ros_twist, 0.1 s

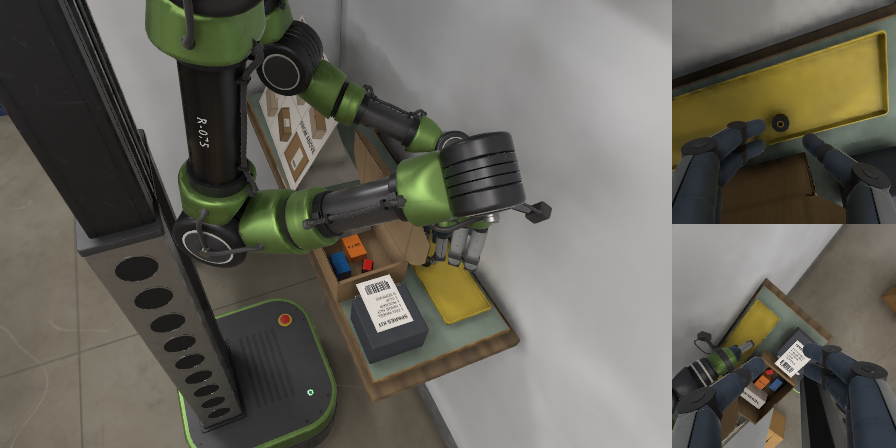R 360 -304 354, 14 0 -99, -70 -71 -10, 39, tips 0 -29 146, 12 28 147, -12 27 147. L 448 -140 91, 0 0 -100, -38 -92 0, 38, tips 0 28 146, 12 -27 147, -12 -27 147. Base. Camera 16 -600 885, 25 58 -77, 93 -37 2

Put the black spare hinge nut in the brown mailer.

right_twist: {linear: {x: 0.000, y: 0.000, z: 0.000}, angular: {x: 0.00, y: 0.00, z: 0.00}}
right_gripper: {position: 0.040}
right_thumb: {thumb_x: 0.000, thumb_y: 0.000, thumb_z: 0.000}
right_index: {index_x: 0.000, index_y: 0.000, index_z: 0.000}
right_middle: {middle_x: 0.000, middle_y: 0.000, middle_z: 0.000}
left_twist: {linear: {x: -0.002, y: 0.014, z: -0.055}, angular: {x: 0.00, y: 0.00, z: 0.00}}
left_gripper: {position: 0.038}
left_thumb: {thumb_x: 0.000, thumb_y: 0.000, thumb_z: 0.000}
left_index: {index_x: 0.000, index_y: 0.000, index_z: 0.000}
left_middle: {middle_x: 0.000, middle_y: 0.000, middle_z: 0.000}
cmd_vel: {linear: {x: 0.000, y: 0.000}, angular: {z: 0.00}}
